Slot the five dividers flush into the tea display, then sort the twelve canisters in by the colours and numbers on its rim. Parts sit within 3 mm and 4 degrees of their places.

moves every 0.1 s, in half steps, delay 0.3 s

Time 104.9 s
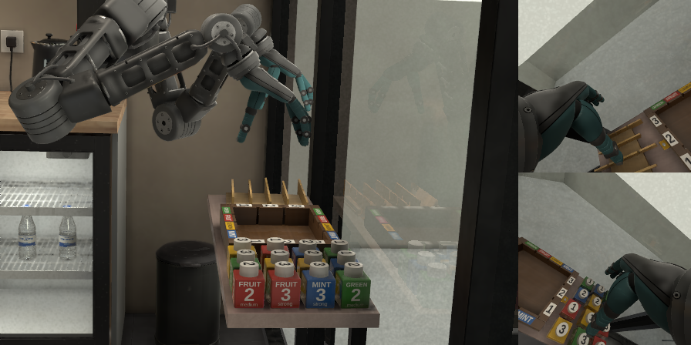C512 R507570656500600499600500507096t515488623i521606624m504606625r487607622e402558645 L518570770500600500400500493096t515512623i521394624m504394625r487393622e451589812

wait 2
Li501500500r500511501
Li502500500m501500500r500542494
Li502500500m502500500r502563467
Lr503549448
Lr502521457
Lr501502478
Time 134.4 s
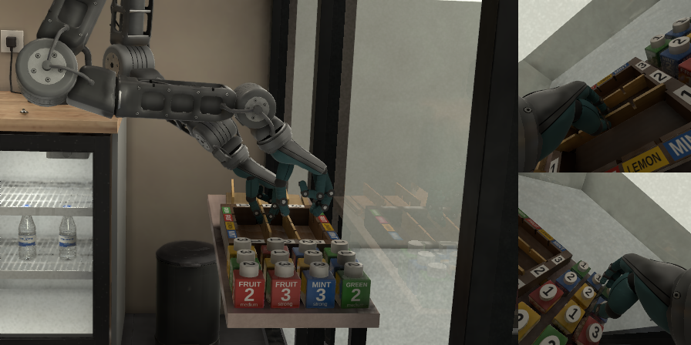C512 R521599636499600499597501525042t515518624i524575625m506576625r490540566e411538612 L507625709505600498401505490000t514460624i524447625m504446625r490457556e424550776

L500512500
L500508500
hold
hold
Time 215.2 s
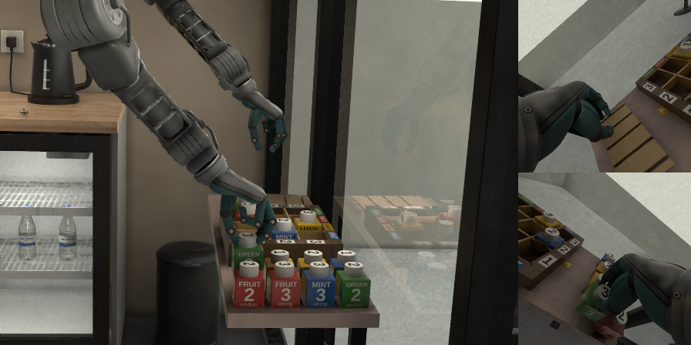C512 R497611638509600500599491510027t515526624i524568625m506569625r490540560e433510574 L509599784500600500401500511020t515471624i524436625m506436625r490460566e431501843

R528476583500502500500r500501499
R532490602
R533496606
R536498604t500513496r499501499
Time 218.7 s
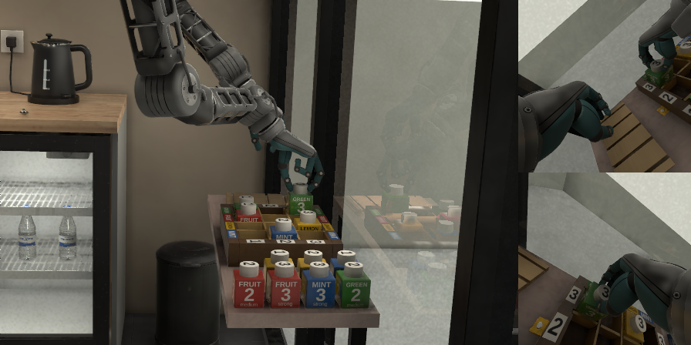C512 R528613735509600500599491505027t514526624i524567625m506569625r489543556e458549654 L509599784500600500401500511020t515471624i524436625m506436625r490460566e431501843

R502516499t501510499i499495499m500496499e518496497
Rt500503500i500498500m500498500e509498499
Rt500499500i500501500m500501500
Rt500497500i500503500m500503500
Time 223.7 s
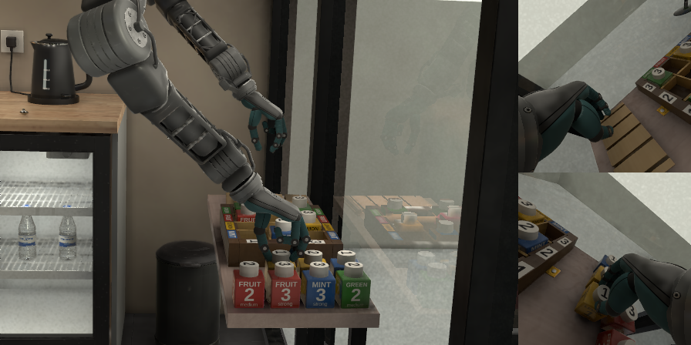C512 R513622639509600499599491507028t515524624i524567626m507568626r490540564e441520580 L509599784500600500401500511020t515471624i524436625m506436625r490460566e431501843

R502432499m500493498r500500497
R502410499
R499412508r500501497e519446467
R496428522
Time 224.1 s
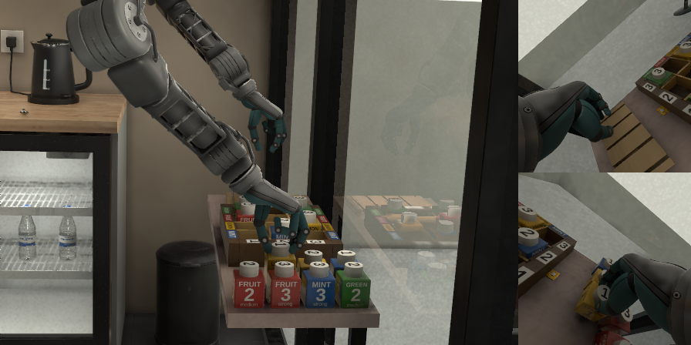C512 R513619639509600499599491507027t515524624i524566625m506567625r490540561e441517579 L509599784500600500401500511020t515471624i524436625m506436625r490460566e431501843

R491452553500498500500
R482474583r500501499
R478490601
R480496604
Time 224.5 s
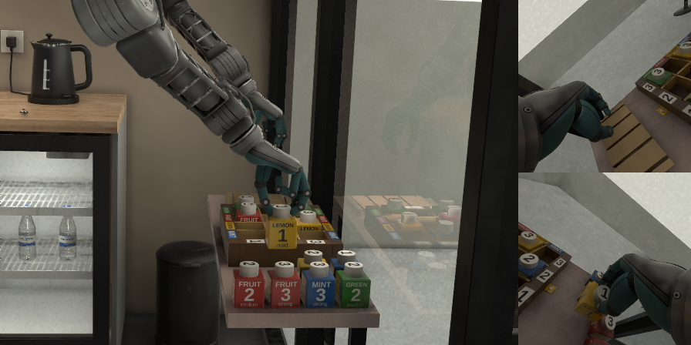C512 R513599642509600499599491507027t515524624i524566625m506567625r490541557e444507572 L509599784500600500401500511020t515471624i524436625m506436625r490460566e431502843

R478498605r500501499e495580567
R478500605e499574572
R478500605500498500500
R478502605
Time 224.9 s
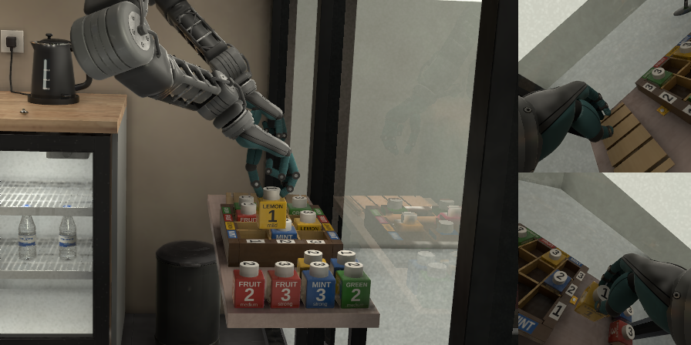C512 R508597664509600499599491508027t515524624i524566625m506567625r490542557e442521581 L509599784500600500401500511020t515471624i524436625m506436625r490460566e431501843

R479504603
R480508594e501548582
R484522572
R490534546
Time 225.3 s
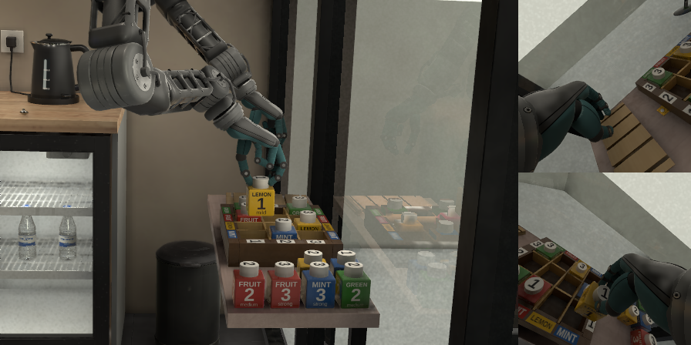C512 R503598687509600499599491509027t515524624i524566625m506567625r490543556e441536598 L509599784500600500401500511020t515471624i524436625m506436625r490460566e431501843

R495540521500498503500
R499536506
R500522500
hold
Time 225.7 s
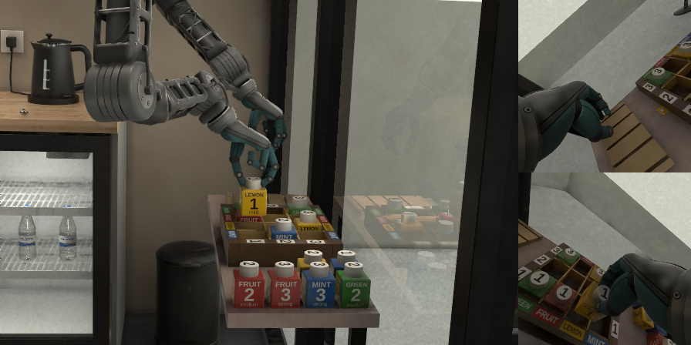C512 R500603701509600499599491509027t515524624i524566625m506567625r490543556e441544613 L509599784500600500401500511020t515471624i524436625m506436625r490460566e431501843

R500500500
hold
hold
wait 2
R499506498500504500500
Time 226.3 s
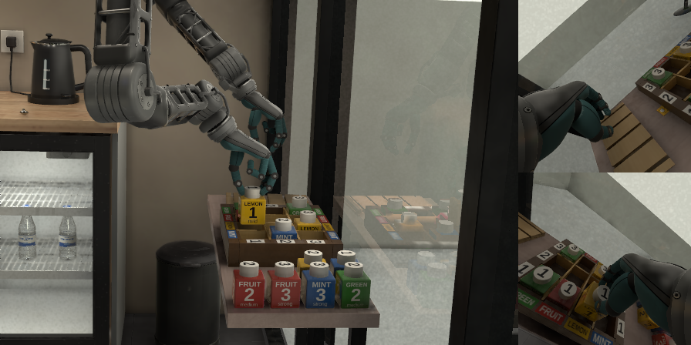C512 R500607702508600499599492509027t515524624i524566625m506567625r490543556e441545614 L509599784500600500401500511020t515471624i524436625m506436625r490460566e431501843

R499514498
R499518498500504500500
R500520500
R500528500
R500534500
R500536500e506502505
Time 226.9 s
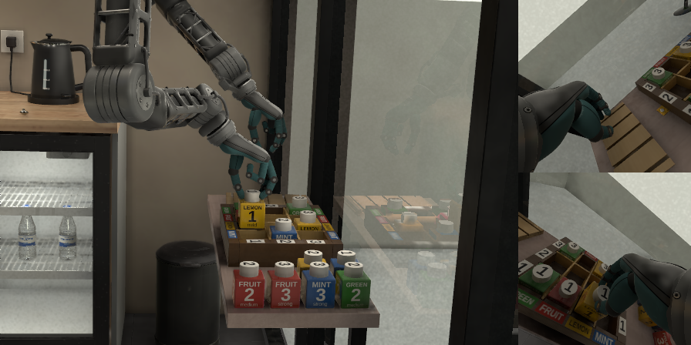C512 R500610701508600499599492507027t515524624i524566625m506567625r490543556e440545615 L509599784500600500401500511020t515471624i524436625m506436625r490460566e431501843

R500534500
R500526500
R500518500t500510498i499495499m500495499
Rt500503500i500498500m500498500
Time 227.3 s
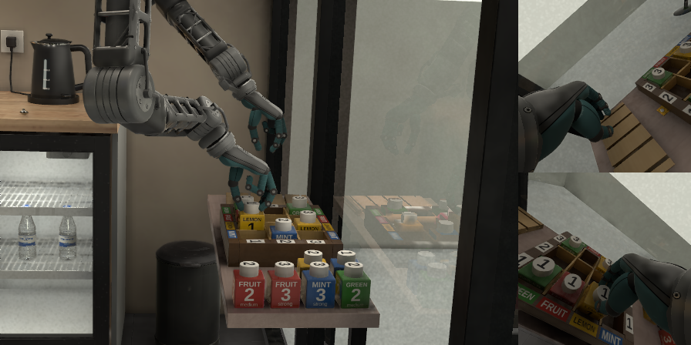C512 R500617701508600499599492507027t515524624i524566625m506567625r490543556e441546617 L509599784500600500401500511020t515471624i524436625m506436625r490460566e431501843

R500500500t500499500i500501500m500501500
Rt500497500i500503500m500503500
Rt500496500i500505500m500505500
hold
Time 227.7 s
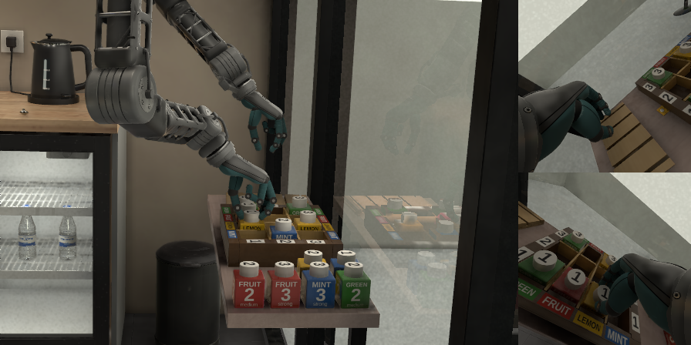C512 R500620701508600499599492507028t515524624i524567626m506567626r490543556e441546618 L509599784500600500401500511020t515471624i524436625m506436625r490460566e431501843

Rt500499500i500504500r500499503
R500496500r500498506
R500482500r500497507
R502466499r500499505
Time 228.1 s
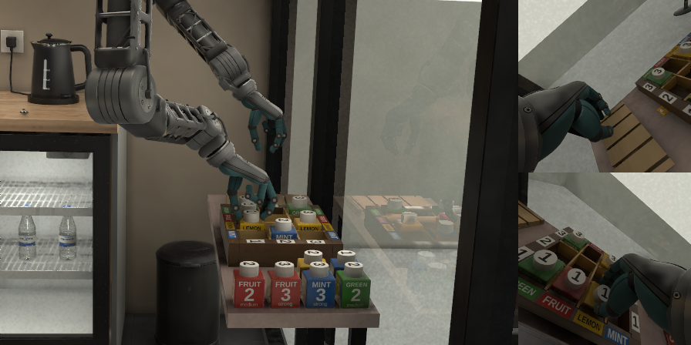C512 R500620701508600499599492507037t515520625i524571626m506572626r490543556e441546618 L509599784500600500401500511020t515471624i524436625m506436625r490460566e431501843

R504454492r500500504
R509452482t500498500i500502500m500503500r500500503
R521468456e511482456
R535486427e515472438
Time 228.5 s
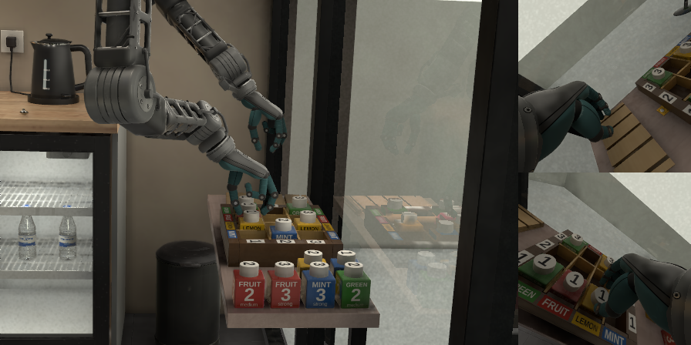C512 R500617701508600499599492507038t515520624i524573626m506573626r490540563e441546617 L509599784500600500401500511020t515471624i524436625m506436625r490460566e431501843

R544494409e515464431
R546498405e515458431
R546500405500502497500e515454434
R546500405
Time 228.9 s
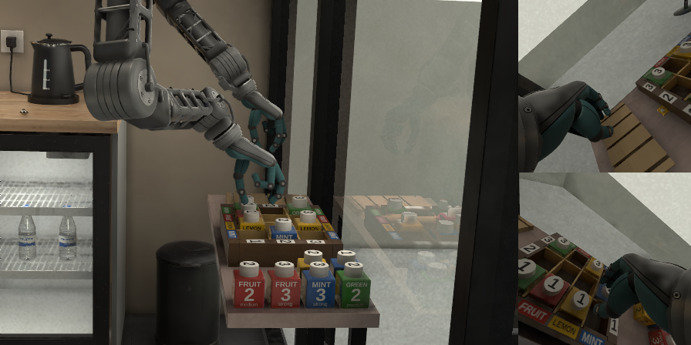C512 R505610692508600499599492507042t515518624i524575626m506575626r490540566e442542608 L509599784500600500401500511020t515471624i524436625m506436625r490460566e431501843

R545500403
R546500405
R546500405
R544502406e515450455
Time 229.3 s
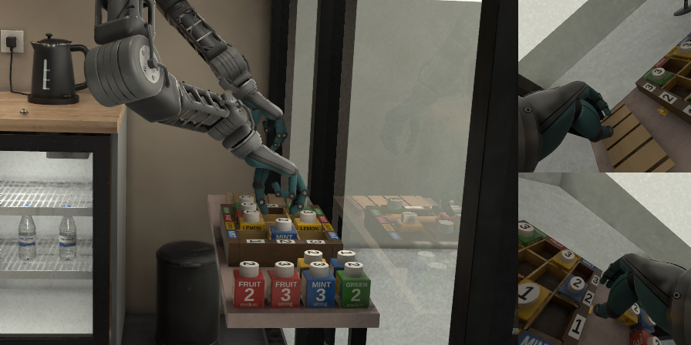C512 R515609671509600499599491506042t515518624i524575626m506576626r490540566e445532593 L509599784500600500401500511020t515471624i524436625m506436625r490460566e431501843

R539508417502502499500e515460465
R534514433
R518524463
R507530485
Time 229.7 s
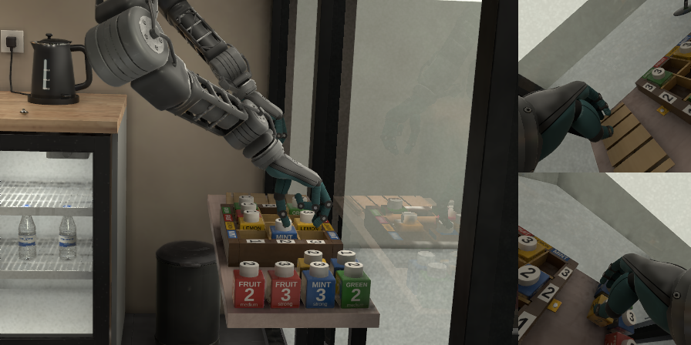C512 R525609650509600499599491506042t515518624i524575626m506576626r490540566e448522582 L509599784500600500401500511020t515471624i524436625m506436625r490460566e431501843

R499522498
hold
R500500500
hold
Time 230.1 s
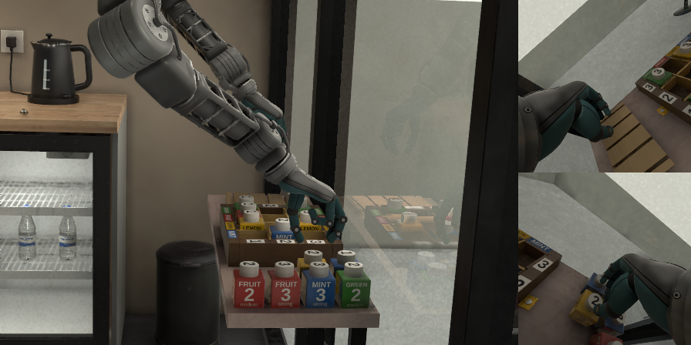C512 R529614640509600500599491505042t515518624i524575626m506576626r490540566e449520581 L509599784500600500401500511020t515471624i524436625m506436625r490460566e431501843

hold
hold
R500514500498500501500
R501528502
R500534503
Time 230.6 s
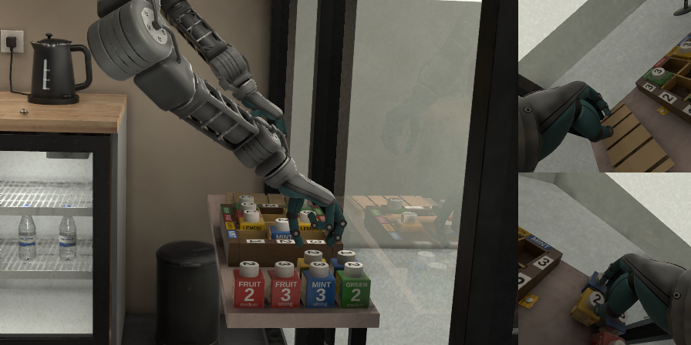C512 R529615640509600500599491505042t515518624i524575626m506576626r490540566e449520581 L509599784500600500401500511020t515471624i524436625m506436625r490460566e431502843

R500532500500498500500t500506500i500494500m500494500
R499520498
R500508500t500506500i500494500m500494500
Rt500505500i500493500m500494500
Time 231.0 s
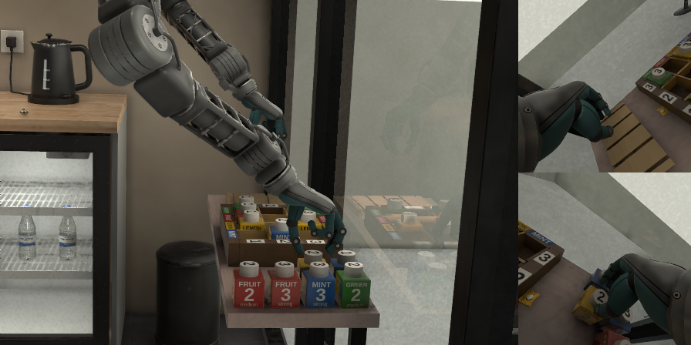C512 R529620640509600499599491505042t515518624i524575626m506576626r490540566e449523584 L509599784500600500401500511020t515471624i524436625m506436625r490460566e431502843

Ri500493500m500498499
Rt500502500i499498500m500498499
Rt501507498i499497498m500496498r500500499
Rt501512497i499495498m500494498r500500497
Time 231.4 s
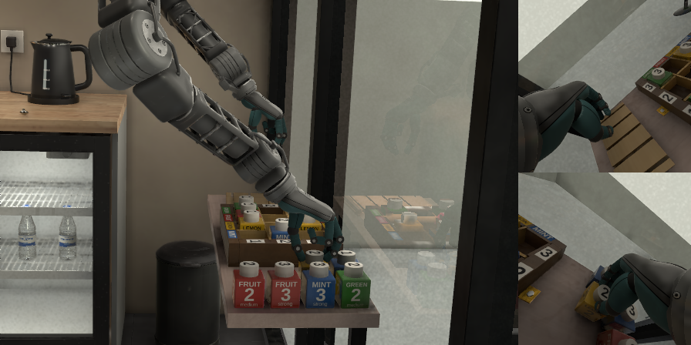C512 R529622640509600499599491506030t515524625i524568626m506569626r490540566e449524585 L509599784500600500401500511020t515471624i524436625m506436625r490460566e431501843

Rt501514497i499493498m500493498
R500498500r500500497
R500484500m500493498r500500497
R500462500
R502430499r500500497
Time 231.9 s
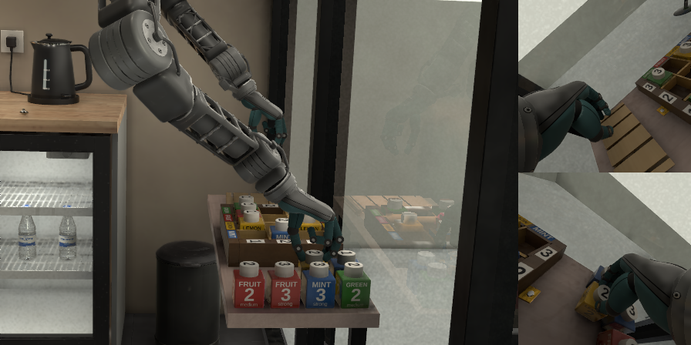C512 R529622640509600499599491506028t515525624i524567625m506568625r490540563e449524585 L509599784500600500401500511020t515471624i524436625m506436625r490460566e431502843

R502406499e511444460
R500398503t501514497r500501497e514440461
R498404514
R491426543
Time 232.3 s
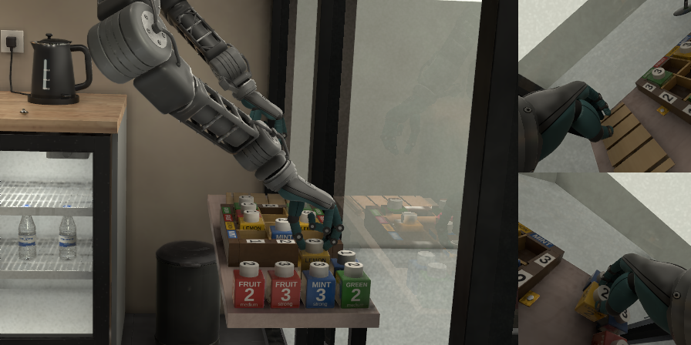C512 R529617640509600499599491506027t515525624i524566625m506568626r490540561e449520581 L509599784500600500401500511020t515471624i524436625m506436625r490460566e431501843

R484448572r500501499
R480472594500498503500
R479488603
R478496605500498500500r500501499e512572562
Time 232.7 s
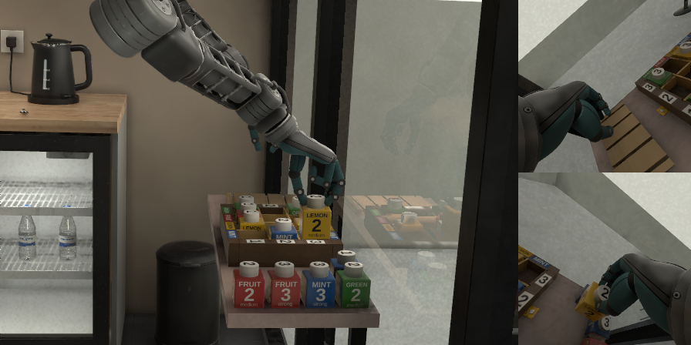C512 R528594644509600499599491506027t515525624i524566625m506568626r490541557e451511575 L509599784500600500401500511020t515471624i524436625m506436625r490460566e431501843

R477500606500496500500e514568569
R477500606e511566575
R477500606500498500500e508562582
R477506604500498500500e508556585
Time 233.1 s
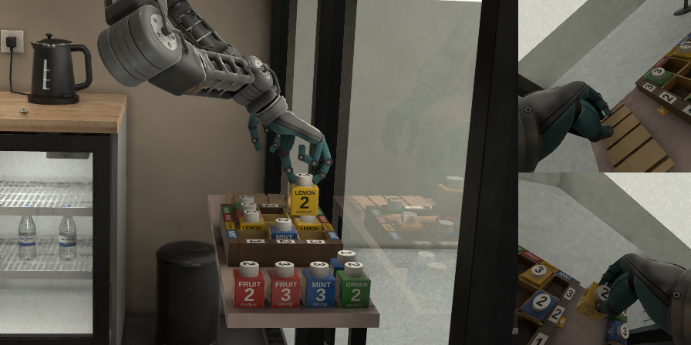C512 R524590666508600499599492507027t515525624i524566625m506568626r490542556e453525586 L509599784500600500401500511020t515471624i524436625m506436625r490460566e431502843

R480514597500498500500e507548583
R483524577e504534568
R489534554500498500500
R493546529
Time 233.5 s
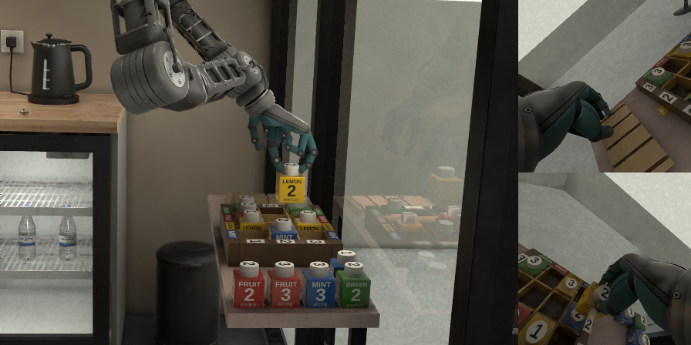C512 R519591689508600499599492509027t515525624i524566625m506568626r490543556e455538603 L509599784500600500401500511020t515471624i524436625m506436625r490460566e431501843

R498552514
R498550504
R500540500
R499522498
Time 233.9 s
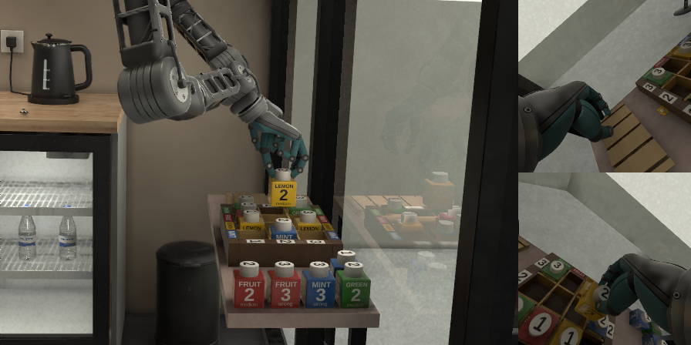C512 R516598702508600498599492510027t515525624i524566625m506568626r490543556e455544615 L509599784500600500401500511020t515471624i524436625m506436625r490460566e431501843

hold
R500500500
hold
hold
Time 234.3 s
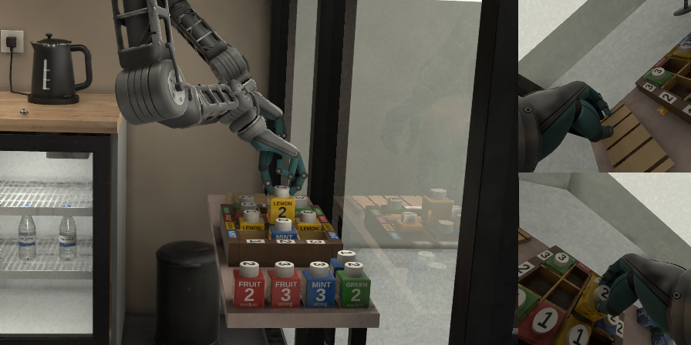C512 R516607703508600498599492510027t515525624i524566625m506568626r490543556e454545617 L509599784500600500401500511020t515471624i524436625m506436625r490460566e431501843

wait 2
R500508500500502500500
R498514501
R498518501498502501500
R500520500
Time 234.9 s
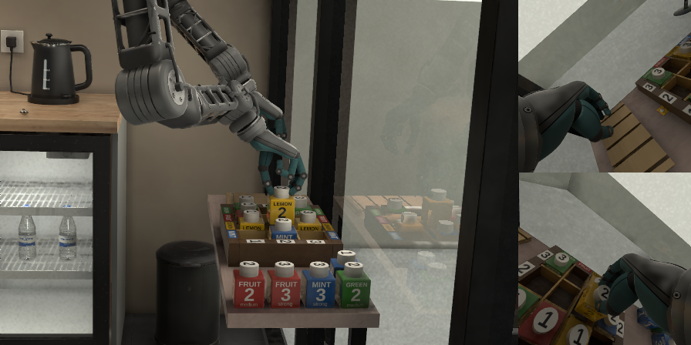C512 R516607703508600499599492510027t515525624i524566625m506568626r490543556e454545617 L509599784500600500401500511020t515471624i524436625m506436625r490460566e431501843

R500526500
R499534498e503502505
R499538498e505502507
R500536500e501502509
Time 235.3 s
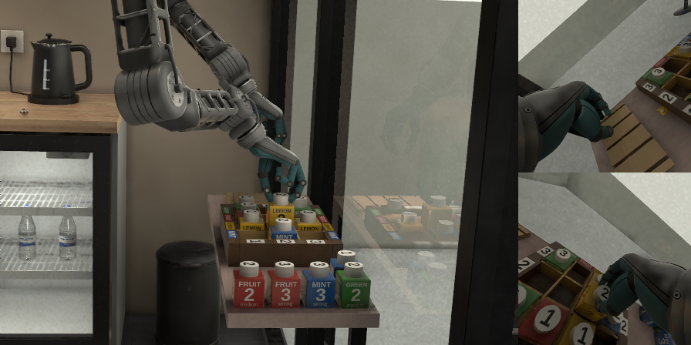C512 R516611703507600498599493509027t515525624i524566625m506568626r490543556e453545618 L509599784500600500401500511020t515471624i524436625m506436625r490460566e431501843

R500528500
R501516502t501510498i499495499m500495499
Rt500504500i500498500m500498500
Rt500499500i500501500m500501500
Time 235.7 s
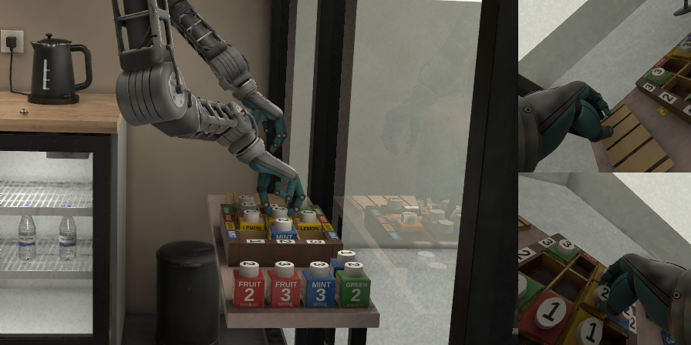C512 R515619703507600498599493509027t515525624i524566625m506568626r490543556e454546620 L509599784500600500401500511020t515471624i524436625m506436625r490460566e431501843

Rt500497500i500503500m500503500
Rt500495500i500505500m500505500
hold
Rt500498500i500504500r500499503
R500496500i500502500r500499505
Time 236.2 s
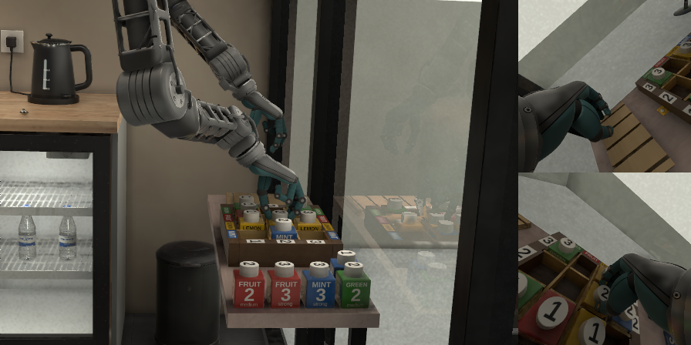C512 R516620703507600498599493509031t515523625i524568626m506570626r490543556e454546621 L509599784500600500401500511020t515471624i524436625m506436625r490460566e431501843

R500482497t501501499m500500499r500499505
R505466489r500499506
R518454466t500501500r500499505
R529452441502502499500t500497500i500503499m500502500r500499504
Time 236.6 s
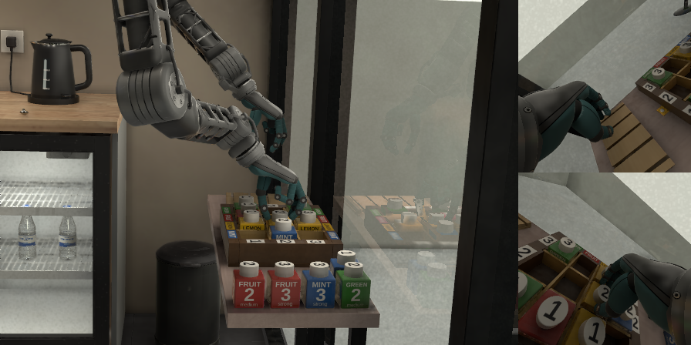C512 R516620703507600498599493509039t514519625i524573626m506574626r490542557e454546621 L509599784500600500401500511020t515471624i524436625m506436625r490460566e431501843

R539468417e512468430
R544486406t500498500i500502500m500502500e516462428
R549494402e512460433
R547498404e508458438
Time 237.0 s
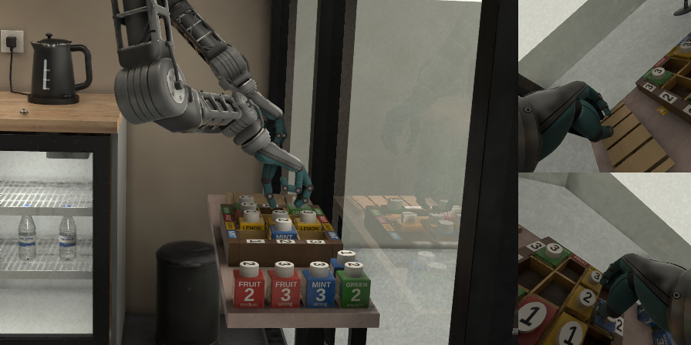C512 R518613698508600498599493509038t515520624i524573626m506574625r490541565e454543613 L509599784500600500401500511020t515471624i524436625m506436625r490460566e431501843

R546500402502502499500e507456444
R548502401e508456448
R548502401e507458454
R546502405500502500500e506460459
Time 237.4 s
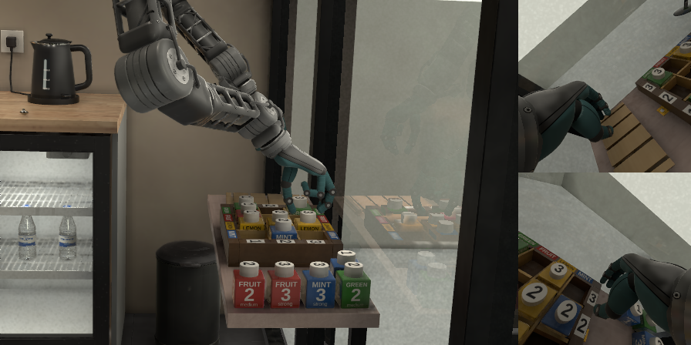C512 R529609674508600498599492508043t515518624i524576625m507576625r490540566e457534598 L509599784500600500401500511020t515471624i524436625m506436625r490460566e431501843

R541510415e507468471
R535516432e506478481
R522524455e503492493
R511526473e500502503
